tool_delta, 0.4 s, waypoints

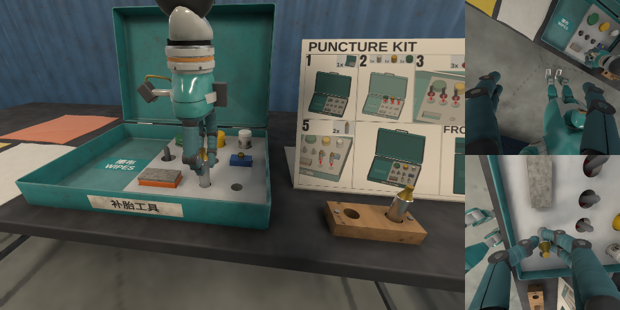R -52 171 286, 0 100 5, 13 -5 99, 5, tips 0 -12 144, 12 6 145, -12 13 147. L -331 -236 189, 0 100 0, 95 0 30, 126, tips 0 75 145, 12 -74 147, -12 -74 147. Base. Head -17 29. Camera 249, 0 48 88, 100 0 0

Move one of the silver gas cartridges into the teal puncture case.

R499499509501500500495t500527484i500483491m500473486 L501500501500500500500 B500499500
